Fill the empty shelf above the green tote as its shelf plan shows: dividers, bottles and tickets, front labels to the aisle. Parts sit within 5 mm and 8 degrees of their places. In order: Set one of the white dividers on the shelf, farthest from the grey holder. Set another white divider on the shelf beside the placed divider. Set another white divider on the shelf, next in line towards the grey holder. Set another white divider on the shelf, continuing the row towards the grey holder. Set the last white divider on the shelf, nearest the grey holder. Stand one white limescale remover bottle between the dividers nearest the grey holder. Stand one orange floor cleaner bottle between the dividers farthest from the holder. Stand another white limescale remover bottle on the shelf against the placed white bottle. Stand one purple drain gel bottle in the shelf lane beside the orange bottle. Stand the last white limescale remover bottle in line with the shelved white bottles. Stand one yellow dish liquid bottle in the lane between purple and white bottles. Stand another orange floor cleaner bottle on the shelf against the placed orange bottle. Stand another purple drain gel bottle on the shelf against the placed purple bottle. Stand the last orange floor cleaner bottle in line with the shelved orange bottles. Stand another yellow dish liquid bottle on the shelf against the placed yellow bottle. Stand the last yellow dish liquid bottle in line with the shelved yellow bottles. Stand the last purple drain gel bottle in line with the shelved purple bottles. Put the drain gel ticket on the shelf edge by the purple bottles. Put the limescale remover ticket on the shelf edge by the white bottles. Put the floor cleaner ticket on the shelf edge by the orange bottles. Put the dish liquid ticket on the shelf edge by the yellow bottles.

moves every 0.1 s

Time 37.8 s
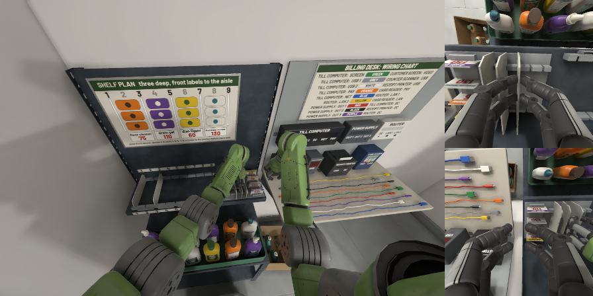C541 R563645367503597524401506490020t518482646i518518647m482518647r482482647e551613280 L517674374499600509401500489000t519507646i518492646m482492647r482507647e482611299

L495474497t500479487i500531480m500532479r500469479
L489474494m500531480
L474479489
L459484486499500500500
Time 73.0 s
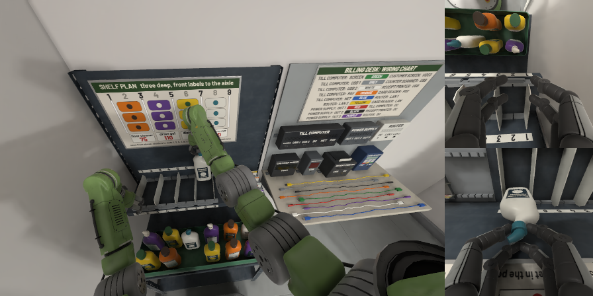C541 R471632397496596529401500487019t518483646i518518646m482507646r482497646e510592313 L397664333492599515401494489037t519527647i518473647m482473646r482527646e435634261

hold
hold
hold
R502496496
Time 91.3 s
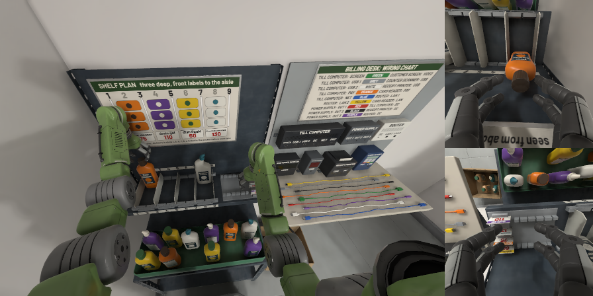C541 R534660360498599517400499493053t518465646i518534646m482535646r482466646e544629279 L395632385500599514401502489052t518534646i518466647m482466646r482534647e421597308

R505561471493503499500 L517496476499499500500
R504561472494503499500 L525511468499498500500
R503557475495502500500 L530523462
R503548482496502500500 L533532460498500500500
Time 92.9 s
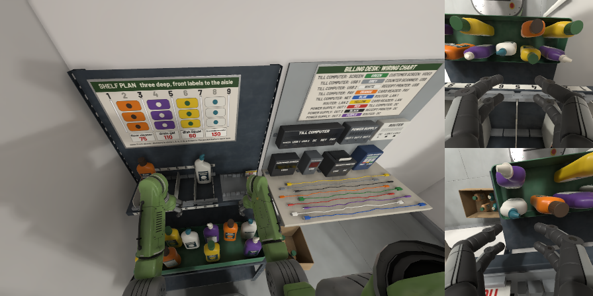C541 R536697347500600505400500498053t518465646i518534646m482535646r482466646e545642267 L438676334499599511401500489052t518534646i518466647m482465646r482535647e447646257

Le500482494
L499499499499501500500
hold
hold
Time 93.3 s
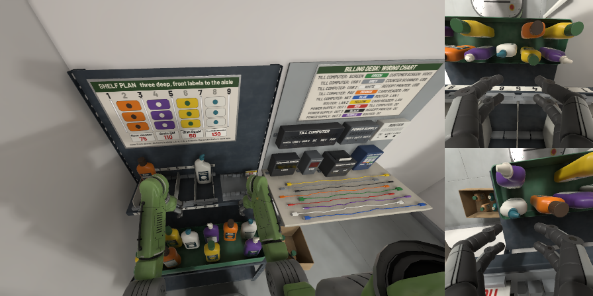C541 R536697347500600505400500498053t518465646i518534646m482535646r482466646e545642267 L438676334499599510401500489052t518534646i518466647m482465646r482535647e447646257

Le500483492
Le500483492
hold
L500500500
R501500500
hold
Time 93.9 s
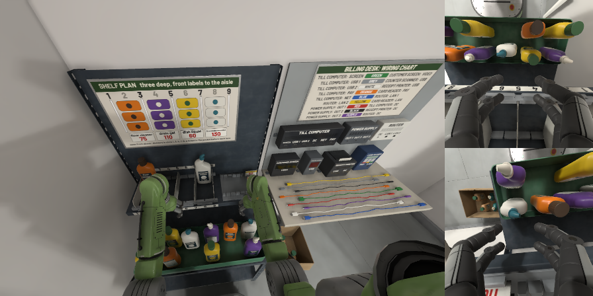C541 R536697347500600505400500498053t518465646i518534646m482535646r482466646e545642267 L438676334499599510401500490052t518534646i518466647m482465646r482535647e447646258

hold
hold
B498498500
B492490500
B485480500
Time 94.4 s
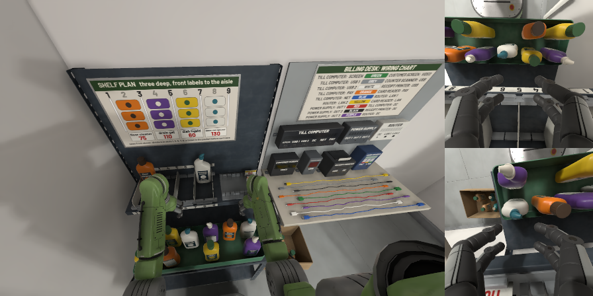C541 R538697346500600505400500498053t518465646i518534646m482535646r482466646e546642267 L439677333499599510401500490052t518534646i518466647m482466646r482535647e448646257

B482475500
B485481499
hold
hold
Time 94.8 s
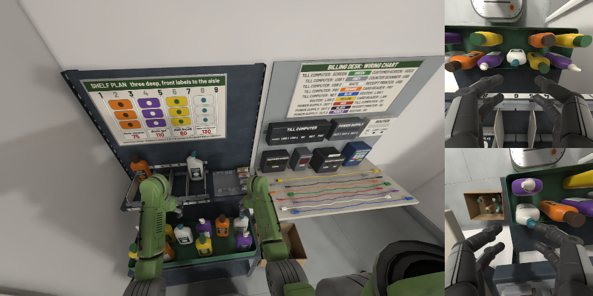C540 R534697348498600505400499498053t518465646i518534646m482535646r482466646e540642270 L436675335498599511401499489052t518534646i518466647m482465646r482535647e442646260

hold
hold
hold
hold
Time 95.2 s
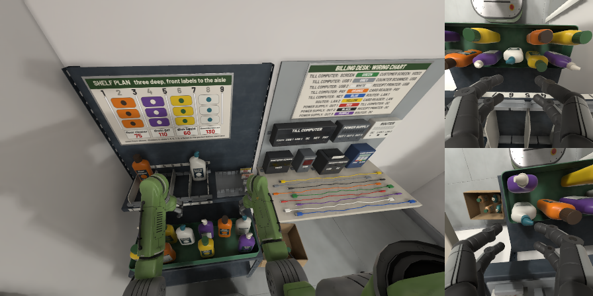C541 R538697346500600505400500498053t518465646i518534646m482535646r482466646e547642266 L439677334499599510401500490052t518534646i518466647m482465646r482535647e449645256

hold
hold
hold
hold
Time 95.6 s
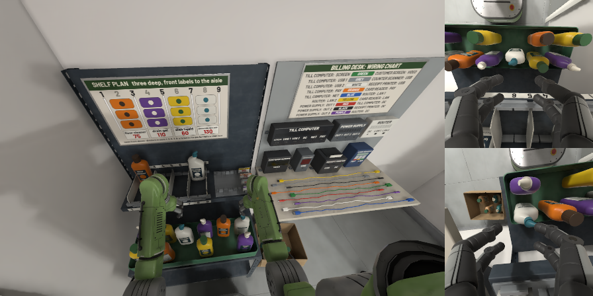C541 R536697347499600505400499498053t518465646i518534646m482535646r482466646e544642268 L438676334499599510401500490052t518534646i518466647m482465646r482535647e446646258

R491506504497500499500
R486512507495500499500
R484516509493500500500
R484516510493500500500
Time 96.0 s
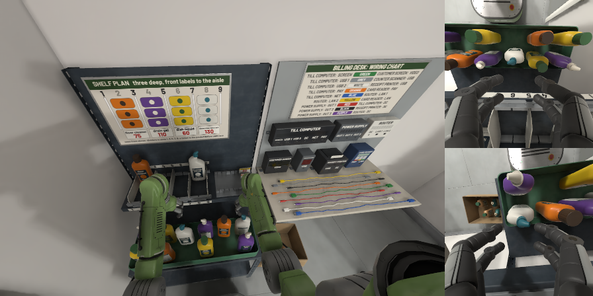C541 R532701349500600498400500498053t518465646i518534646m482535646r482466646e544641274 L438676334499599510401500490052t518534646i518466647m482465646r482535647e447646257

R488512507495500500500
R493506503498500500500
R497502500
L500499498
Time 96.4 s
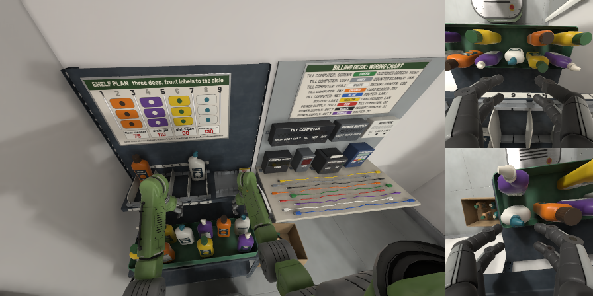C541 R528705352501600493400501498053t518465646i518534646m482535646r482466646e541640279 L438676334499599510401500490052t518534646i518466647m482465646r482535647e447646257

R500499499500500500500
hold
hold
hold
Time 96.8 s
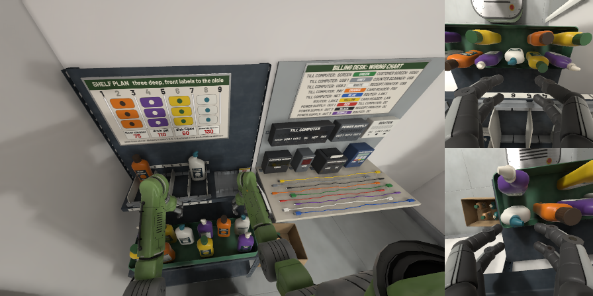C541 R528705352501600493400501498053t518465646i518534646m482535646r482466646e541639280 L438676334499599510401500490052t518534646i518466647m482465646r482535647e447646257

R501509499t500504500i500495500m500496500r500505500
R501518498
R501522498500500501500t500504500i500495500m500496500r500505500
R502521499t500504500i500495500m500496500r500505500
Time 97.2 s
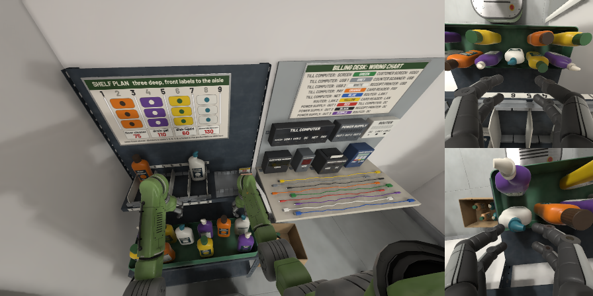C541 R529712352500600493400500498044t518470646i518529647m482531646r482471647e541641280 L438676334499599510401500490052t518534646i518466647m482465646r482535647e447646257

R503518499t500504500i500495500m500496500r500505500
R503512499t500504500i500495500m500496500r500505500
R503505499t500504500i500495500m500496500r500505500
R503502499t500504500i500495500m500496500r500505500
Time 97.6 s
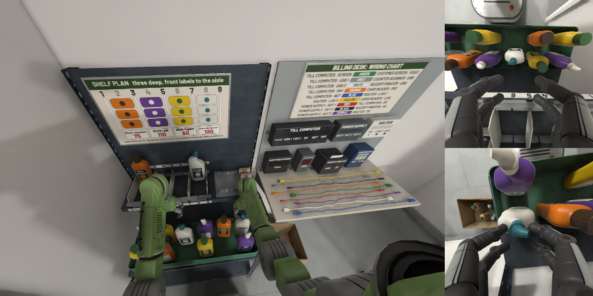C541 R530717351500600493400500498032t518475646i518523647m482526646r482477647e542641281 L438676334499599510401500490052t518534646i518466647m482465646r482535647e447646257

Rt500504500i500495500m500496500r500505500
Rt500504500i500495500m500496500r500505500
Rt500504500i500495500m500496500r500505500
R500499499t500504500i500500499m500496501r500505500
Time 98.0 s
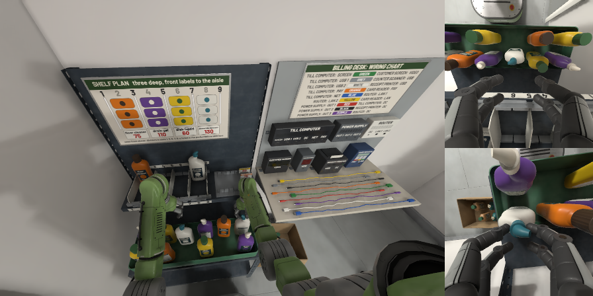C541 R530717352500600493400500498024t518479646i518519647m482521646r482483647e542641281 L438676334499599510401500490052t518534646i518466647m482465646r482535647e447646257

Rt500499500i500501499r500505500
Ri500501500m500496500r500505500
Rm500495500r500505500
Rm500495500r500505500
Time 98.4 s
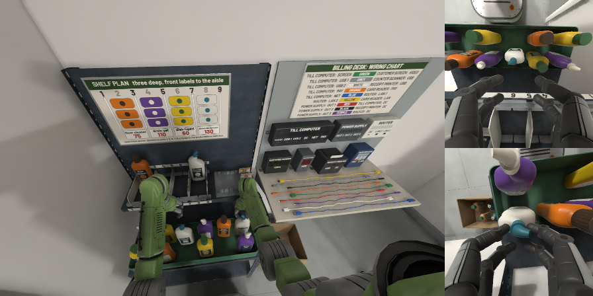C541 R530717352500600493400500498027t518478646i518521647m482517647r482488647e542641280 L438676334499599510401500490052t518534646i518466647m482465646r482535647e447646257

Rm500495500r500505500
Rm500495500r500505500
Rm500495500r500505500
Rm500495500r500504500
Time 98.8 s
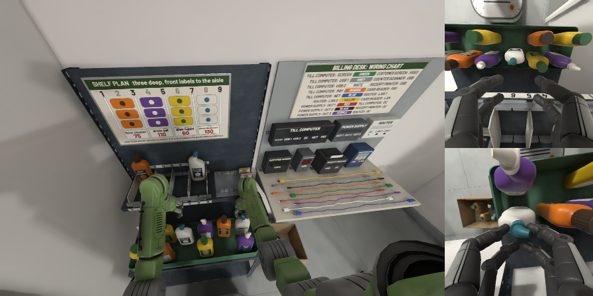C541 R530717352500600493400500498027t518478646i518521647m482511647r482494647e542641280 L438676334499599510401500490052t518534646i518466647m482465646r482535647e447646257

Rm500494500
Rm500494500
Rt500504499i500493498m500494497r500507497
Rt500513496i500480493m500482490r500520490
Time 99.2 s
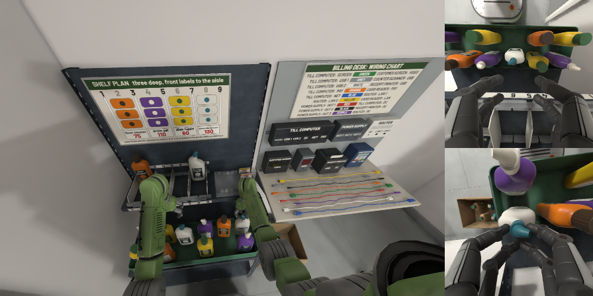C541 R530717352500600493400500498023t518480646i518519646m482507647r482495647e542641280 L438676334499599510401500490052t518534646i518466647m482465646r482535647e447646257

Rt500504500i500499500m500497499r500501499
Rt500506498i500489496m500487495r500512494
Rt500515494i500477490m500475487r500524486
Rt500522489i500466482m500466478r500533477
Ri500467483
Rt500522490r500533478
Rt500516494i500475489m500474485r500526485
Rt500509497i500485494m500483492r500517492
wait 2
R500498499
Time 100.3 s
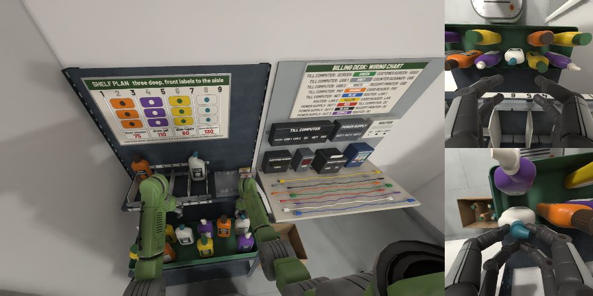C541 R530717352500600493400500498021t518481646i518518646m482506647r482495647e542641280 L438676334499599510401500490052t518534646i518466647m482465646r482535647e447646257

R501495499
R501488499
R500478500500499500500t500513495i500481493m500480489r500521489
R498465499500494500500t500515494i500478491m500476487r500524486
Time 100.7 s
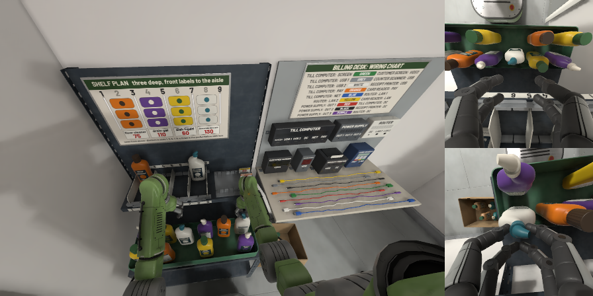C541 R530713351500600493400500498021t518481646i518517646m482506647r482496647e542641279 L438676334499599510401500490052t518534646i518466647m482465646r482535647e447646257

R497454496500487500500t500517493i500475489m500473485r500527484
R495448495500481499500t500520491i500472486m500471482r500529481
R493446494499475499500t500522490i500470484m500468479r500532478
R491448493498470499500t500523489i500468483m500467478r500533477
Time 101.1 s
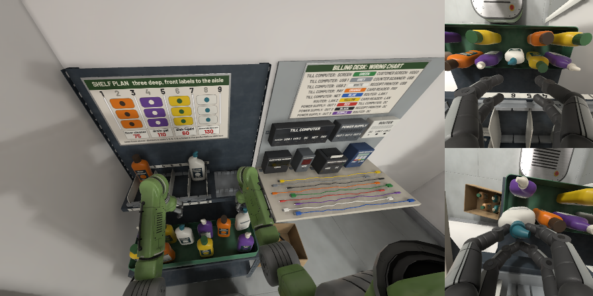C541 R528693350502600494404501472020t518481646i518517646m482506647r482496647e541637277 L438676334499599510401500490052t518534646i518466647m482465646r482535647e447646257

R489450493498467499500
R485454493498466499500r500533478
R481457493498466499500
R477459492498466500500
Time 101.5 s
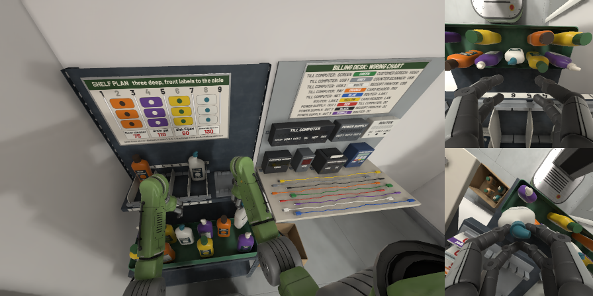C541 R522673347506600495432501427020t518481646i518517646m482506647r482496646e539628277 L438676334499599510401500490052t518534646i518466647m482465646r482535647e447646257

R473460493498466500500e490465503 Le500501501
R468460494498467501500e488462504 Le500502501
R464461495498467501500e485463507 Le500502502
R461461496498467501500
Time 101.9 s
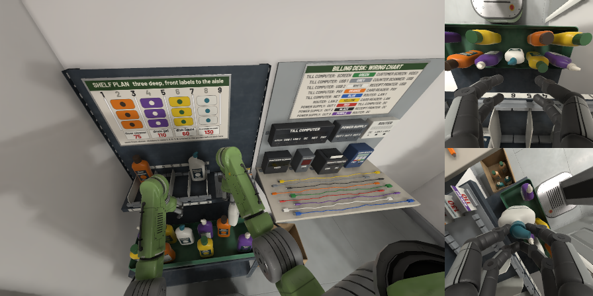C541 R508658345507600496474498403020t518481646i518517646m482506647r482496646e534615278 L438677334499599510401500490052t518534646i518466647m482465646r482535647e447647257

R459461498498467501500
R459461499498468502500
R461461500499468502500
R463461501499467502500
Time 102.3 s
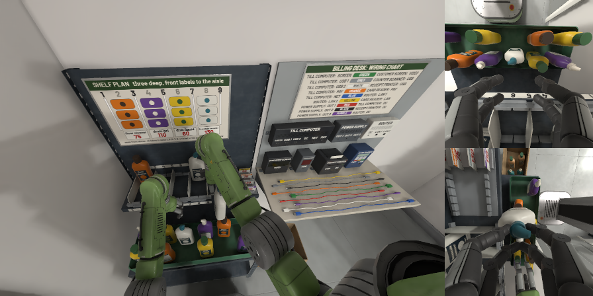C541 R491642345507600497521496402020t518481646i518517646m482506647r482496646e526601282 L438677334499599510401500490052t518534646i518466647m482465646r482535647e447647257

R466461501499467502500e480476513
R470462503500468503500
R474465507500468503500
R478468512501467502500
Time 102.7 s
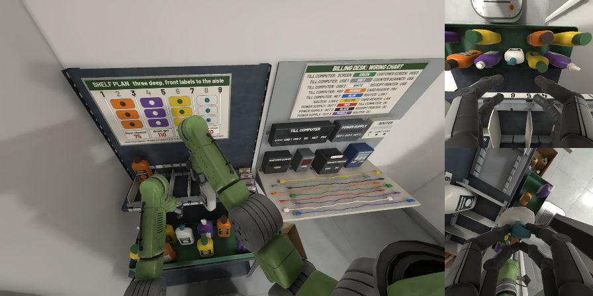C541 R478628348505600499564496423020t518482646i518517646m482506647r482496646e519590287 L438677334499599510401500489052t518534646i518466647m482465646r482535647e447647257

R480473517502467502500e484483518
R483479524502467502500
R485485530502467502500
R486491537503467502500e485494529
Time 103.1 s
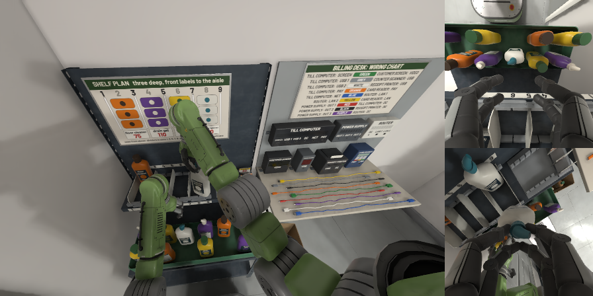C541 R471620359503600502592498462020t518482646i518517646m482506647r482496646e512582296 L438677334499599510401500489052t518534646i518466647m482465646r482535647e447647257

R487497540504468501500e486497531
R489501539504471501500e488494529
R491502536503475502500e491490525
R494503529503481502500e494491520
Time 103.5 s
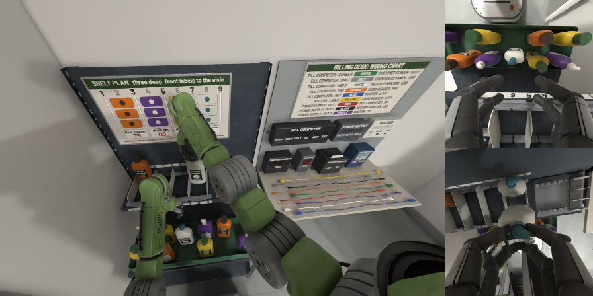C541 R465621375501600504600499501020t518482646i518517646m482506647r482496646e507577307 L439676333499599510401500490052t518534646i518466647m482465646r482535647e447647257

R496502520503486501500
R498500511503492501500
R500499505502496501500
R502499500e500509503
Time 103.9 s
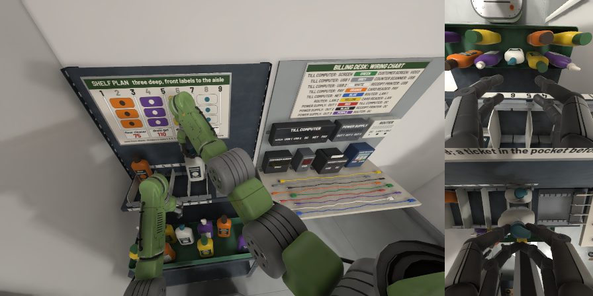C541 R464622380500600506599500512020t518482646i518517646m482506647r482496646e505574311 L439676333499599510401500490052t518534646i518466647m482465646r482535647e447647257

R503498498501501501500
Re501506501 Le500494500
hold
hold
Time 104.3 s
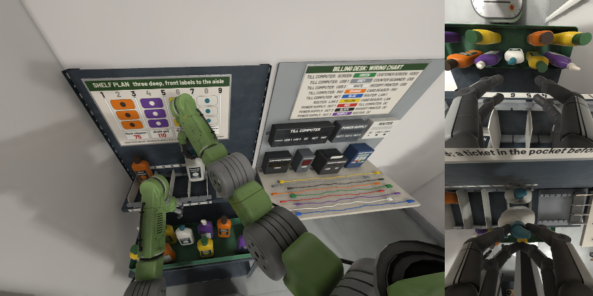C541 R464624380499600506599500511020t518482646i518517646m482506647r482496646e505578312 L438678333499599510401500489052t518534646i518466647m482465646r482535647e447647257

R502498497501500500500
hold
hold
hold
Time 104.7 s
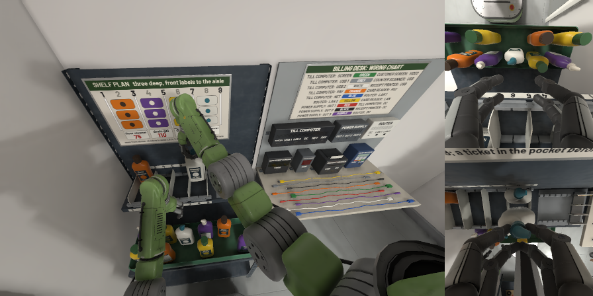C541 R464623380499600507599500511020t518482646i518517646m482506647r482496646e505579311 L439677333499599510401500489052t518534646i518466647m482465646r482535647e447647257

hold
hold
R503497497
hold
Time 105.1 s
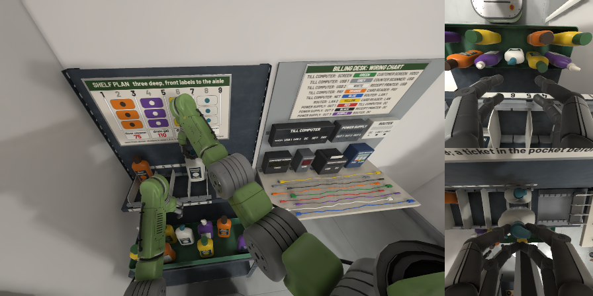C541 R464623379499600507599500511020t518482646i518517646m482506647r482496646e505579311 L439677333499599510401500490052t518534646i518466647m482465646r482535647e447647256

R503497497
hold
hold
R502505500
R501514502501501500500
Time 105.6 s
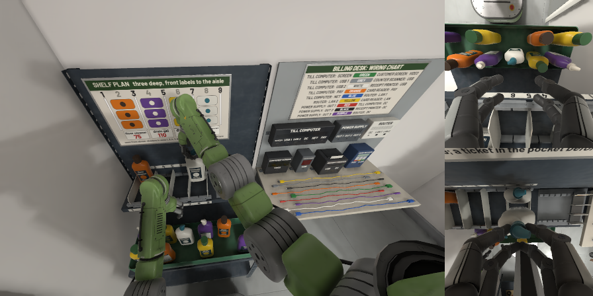C541 R465624380499600507599500511020t518482646i518517646m482506647r482496646e505580311 L439677333499599510401500490052t518534646i518466647m482465646r482535647e447647257

R501522502
R501523502
R502524502500501500500
R501523502
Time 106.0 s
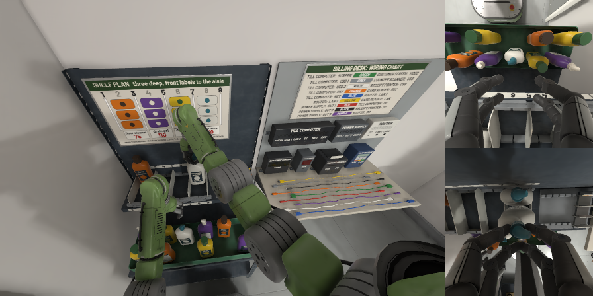C541 R464635381500600506600499510020t518482646i518517646m482506647r482496646e505585312 L439677333499599510401500490052t518534646i518466647m482465646r482535647e447647256

R501521500
R502517499
R502511498
R502506498
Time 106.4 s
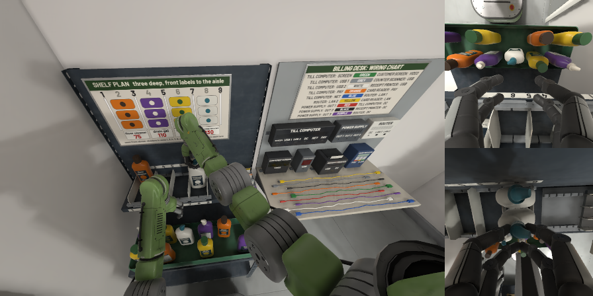C541 R464643382500600506600499510020t518482646i518517646m482506647r482496646e505589312 L439677333499599510401500490052t518534646i518466647m482465646r482535647e447647256

hold
R501501497501500500500
R501500498t501522490i499467482
R501500498
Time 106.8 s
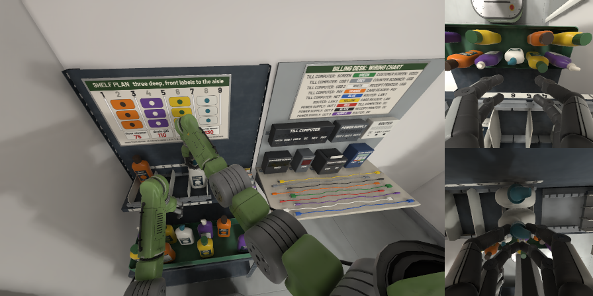C541 R464644382500600508600499510019t518482645i518517646m482506647r482496646e505590312 L438677334499599510401500490052t518534646i518466647m482465646r482535647e447647257

R501502498499500500500t500517493i499474488m500474484r500526484
R501501498t500506498i500491497m500490496r500510496
Rt499500500i500501500m500501500r500499500
Rt500499500m500501500
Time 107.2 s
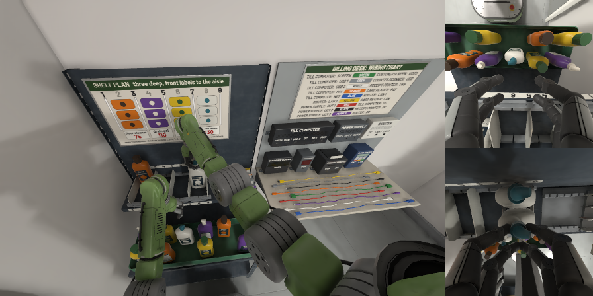C541 R464644382500600507600499510022t518481646i518519647m482507647r482495647e505590313 L438677334499599510401500490052t518534646i518466647m482465646r482535647e447647257

Rt500498500i500501500m500501500r500499500
R502500498t500498500i500501500m500502500r500498500
Rt500494500i500505500m500506499r500494499
Rt500488500i500512499m500517499r500483499
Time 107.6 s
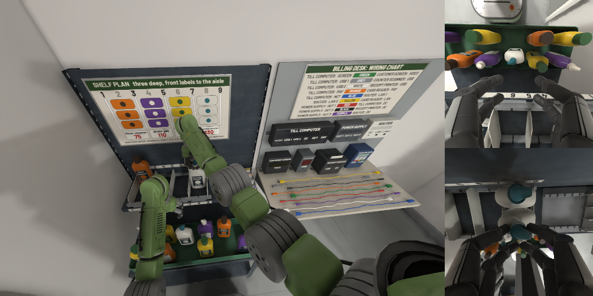C541 R464644382500600507600499510028t518478646i518521647m482510647r482492647e505590312 L438677334499599510401500490052t518534646i518466647m482465646r482535647e447647257

Rt500488501i500511500m500520500r500478500
Rt500493501i500506500
Rt500499500i500501500m500508500
R502499497t500503500 L503499499
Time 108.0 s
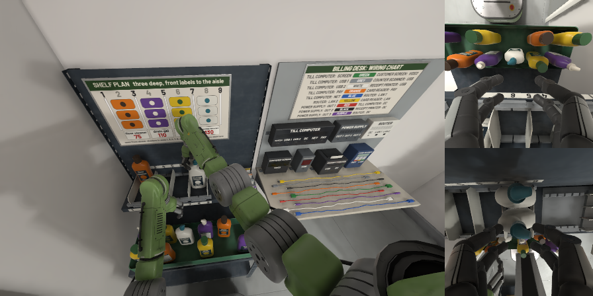C541 R464644382500600507600499510048t518467647i518531646m482529647r482471647e505590313 L438677334499599510401500490052t518534646i518466647m482465646r482535647e447647257

R503498489 L511501498
R504497479 L521503497501500500500
R505493469 L535506496501501500500
R506490464 L547507496502501500500
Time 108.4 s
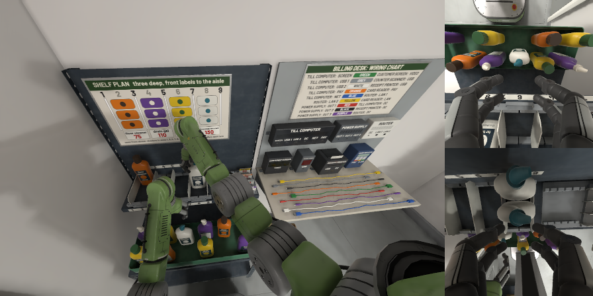C541 R465643375500600507600500510045t518470647i518530646m482530647r482470647e507596306 L447679333499599511401500490052t518534646i518466647m482465646r482535647e449648255

R507486466500500500500 L557509495502501500500
R510482473500500500500 L560510494502501500500
R518474485502500500500 L562511495502501500500
R526465496504500500500 L562511496502501499500
